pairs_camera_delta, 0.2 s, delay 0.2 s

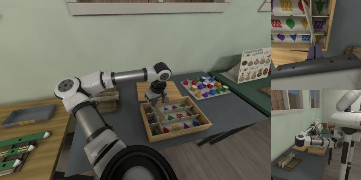R 110 84 541, -1 72 69, -90 30 -32, 2. Base. Camera 582, 0 -72 -70

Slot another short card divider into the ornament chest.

position x=+77 y=+17 z=-11 rotation rx=+0.2 ry=+9.8 rz=+9.5 grip=-2 | base forward=+0 left=+0 turn_left=+0.0
